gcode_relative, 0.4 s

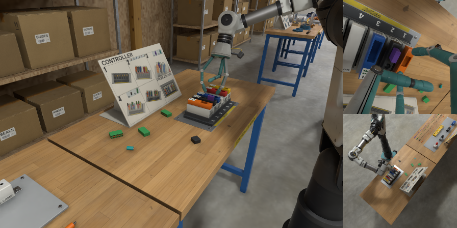R 334 -478 995, 10 34 -93, 38 85 35, 65, tips 0 53 154, 28 16 199, -28 16 200. Base. Camera 288 504 1398, 20 -86 -48, -97 -24 2

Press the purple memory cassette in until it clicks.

G91 G1 X2.6 Y-0.3 Z-3.4 A-13.6 B3.5 C2.3 S64.5
M100 (index) -0.9 0.0 0.2
